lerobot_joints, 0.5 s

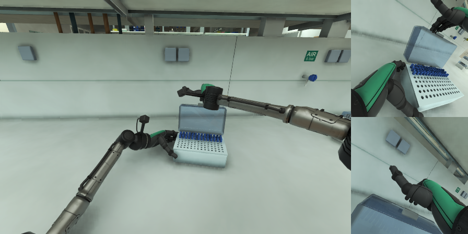R joints 111 28 -101 69 25 -51 90, 802 -167 194, 66 -6 -75, 72 -24 65, 0, tips 105 63 61, 21 57 125, 4 57 125, -12 57 122, -27 71 109. L joints 59 6 -24 61 71 -55 21, 675 -49 38, -16 -87 -47, -98 19 0, 96, tips 15 26 115, 21 -119 116, 4 -120 117, -13 -120 113, -29 -117 93. Torso joints 210. Camera 170 -5 394, 91 -5 -40, -5 -100 1
{"right_j1.pos": 111.1, "right_j2.pos": 28.2, "right_j3.pos": -101.4, "right_j4.pos": 69.3, "right_j5.pos": 25.1, "right_j6.pos": -51.4, "right_j7.pos": 89.8, "right_grip.pos": 0, "right_thumb_x.pos": 105.3, "right_thumb_y.pos": 63.1, "right_thumb_z.pos": 60.7, "right_index_x.pos": 21.4, "right_index_y.pos": 57.1, "right_index_z.pos": 125.2, "right_middle_x.pos": 4.0, "right_middle_y.pos": 57.4, "right_middle_z.pos": 125.1, "right_ring_x.pos": -12.4, "right_ring_y.pos": 57.2, "right_ring_z.pos": 121.8, "right_little_x.pos": -26.7, "right_little_y.pos": 70.6, "right_little_z.pos": 109.3, "left_j1.pos": 58.6, "left_j2.pos": 5.9, "left_j3.pos": -24.2, "left_j4.pos": 61.5, "left_j5.pos": 70.9, "left_j6.pos": -55.4, "left_j7.pos": 21.3, "left_grip.pos": 100, "left_thumb_x.pos": 15.0, "left_thumb_y.pos": 25.5, "left_thumb_z.pos": 115.1, "left_index_x.pos": 21.0, "left_index_y.pos": -119.4, "left_index_z.pos": 115.7, "left_middle_x.pos": 3.9, "left_middle_y.pos": -119.9, "left_middle_z.pos": 117.4, "left_ring_x.pos": -12.6, "left_ring_y.pos": -120.4, "left_ring_z.pos": 113.5, "left_little_x.pos": -28.5, "left_little_y.pos": -116.6, "left_little_z.pos": 92.6, "t1.pos": 210.4}

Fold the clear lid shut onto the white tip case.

{"right_j1.pos": 110.4, "right_j2.pos": 29.4, "right_j3.pos": -103.5, "right_j4.pos": 73.6, "right_j5.pos": 24.9, "right_j6.pos": -53.5, "right_j7.pos": 92.6, "right_grip.pos": 0, "right_thumb_x.pos": 107.2, "right_thumb_y.pos": 60.4, "right_thumb_z.pos": 58.9, "right_index_x.pos": 21.4, "right_index_y.pos": 56.9, "right_index_z.pos": 125.1, "right_middle_x.pos": 3.8, "right_middle_y.pos": 57.4, "right_middle_z.pos": 125.5, "right_ring_x.pos": -12.9, "right_ring_y.pos": 57.8, "right_ring_z.pos": 122.1, "right_little_x.pos": -21.7, "right_little_y.pos": 71.6, "right_little_z.pos": 108.3, "left_j1.pos": 58.5, "left_j2.pos": 5.9, "left_j3.pos": -24.2, "left_j4.pos": 61.4, "left_j5.pos": 70.9, "left_j6.pos": -55.4, "left_j7.pos": 21.3, "left_grip.pos": 100, "left_thumb_x.pos": 14.8, "left_thumb_y.pos": 19.3, "left_thumb_z.pos": 118.5, "left_index_x.pos": 20.9, "left_index_y.pos": -112.3, "left_index_z.pos": 120.1, "left_middle_x.pos": 3.9, "left_middle_y.pos": -114.6, "left_middle_z.pos": 120.1, "left_ring_x.pos": -12.6, "left_ring_y.pos": -111.1, "left_ring_z.pos": 119.9, "left_little_x.pos": -28.5, "left_little_y.pos": -108.6, "left_little_z.pos": 99.5, "t1.pos": 210.4}
